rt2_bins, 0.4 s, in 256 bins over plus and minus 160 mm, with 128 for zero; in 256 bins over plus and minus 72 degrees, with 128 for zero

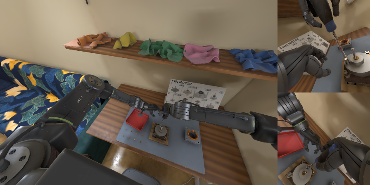R 472 -21 248, -6 8 -99, 97 25 -4, 33, tips 13 16 104, 20 61 105, 5 62 105, -8 33 58, -18 33 50. L 520 21 141, -3 -42 -91, -52 78 -35, 26, tips 12 -20 104, 20 -59 106, 5 -58 105, -8 -34 55, -18 -33 50. Base. Camera 131 27 752, 66 23 -71, 33 -94 0

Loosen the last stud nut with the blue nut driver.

0 129 126 127 123 125 128 153 128 129 129 128 128 128 128 128 128 128 128 126 128 128 128 128 128 128 128 128 128 173 128 128 128 128 128 128 128 128 128 128 128 128 128 128 128 128 128 128
